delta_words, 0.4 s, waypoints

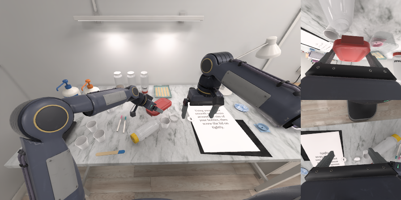R 203 347 337, 0 100 0, -100 0 -2, 110. L 30 462 515, 58 73 37, -64 12 76, 97. Camera 577, 0 62 79, 100 0 0

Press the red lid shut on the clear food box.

R right 0 L left 7 down 1 away 14 ccw 2 close 11
